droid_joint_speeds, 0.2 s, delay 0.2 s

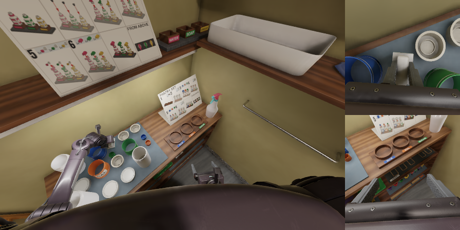R joints -23 54 -71 122 67 -24 26, 268 -194 977, 78 1 -62, 1 -100 0, 104. L joints 6 27 -1 68 -34 -46 41, 528 395 871, 36 5 -93, 13 -99 0, 23. Torso joints 946. Base. Head -7 53. Camera 127 -8 1649, 60 -7 -80, -12 -99 0

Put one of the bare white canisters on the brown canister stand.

[0.00, 0.00, 0.00, 0.00, 0.00, 0.00, 0.00, 0.06, 0.20, -0.09, -0.14, -0.48, 0.27, 0.21, -0.11, 0.85, 0.000, 0.000, 0.000, 0.00, 0.00, 0.00]
